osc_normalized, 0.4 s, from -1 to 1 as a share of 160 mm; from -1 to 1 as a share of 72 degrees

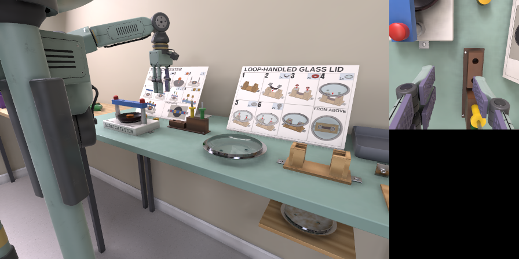R 693 10 183, 0 0 -100, 97 -24 0, 44. Base. Camera -67 -413 274, 89 33 -31, 34 -94 -2

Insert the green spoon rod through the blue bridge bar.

[0.021, -0.586, -0.022, 0.000, 0.000, 0.000, 0.27, 0.000, 0.000, 0.000]
